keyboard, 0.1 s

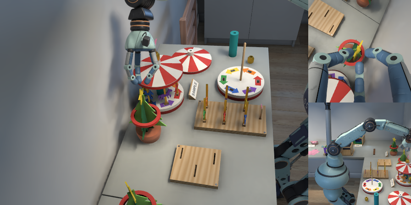R -115 577 681, -10 80 -60, -97 4 22, 24, tips 0 -21 147, 17 10 147, -17 10 147. Base. Camera 832, -9 71 70, 99 12 0

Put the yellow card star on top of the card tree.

> d8 r16 w5 z28 thumb 0 -8 0 index 7 4 0 middle -7 4 0
